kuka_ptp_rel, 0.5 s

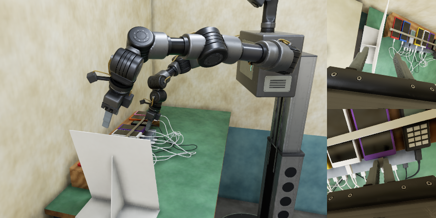R joints 74 8 -98 64 -67 -28 160, 633 -115 114, 31 -9 -95, -29 -96 0, 11. L joints 106 32 -142 21 -53 68 91, 711 516 423, 33 -36 -87, -27 -92 28, 60. Torso joints 922. Base. Camera 542 1330 732, 0 -94 -33, -100 0 0

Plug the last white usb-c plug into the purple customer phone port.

R: PTP_REL {A1 -0.03, A2 0.07, A3 -0.03, A4 0.24, A5 0.07, A6 -0.22, A7 0.14}
R: GRIP(25.7)
L: PTP_REL {A1 -0.01, A2 0.01, A3 -0.03, A4 -0.01, A5 0.05, A6 0.03, A7 0.03}
